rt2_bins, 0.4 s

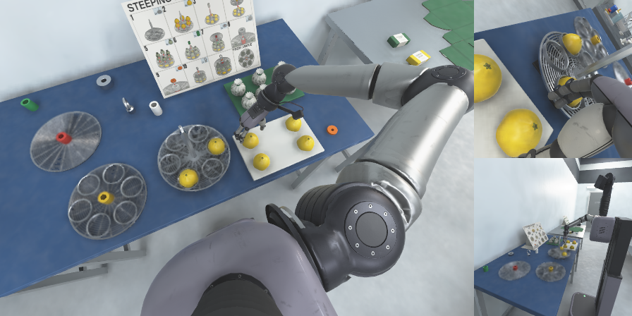R 386 -201 66, 0 -1 -100, -10 99 -1, 69, tips 12 -2 104, 20 80 105, 5 80 106, -8 34 55. Base. Head -24 67. Camera 103 -26 642, 36 -16 -92, -41 -91 0

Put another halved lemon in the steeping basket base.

0 128 128 108 128 128 128 66 128 132 128 128 124 128 128 125 128 128 128 128 128 128 128 128 128
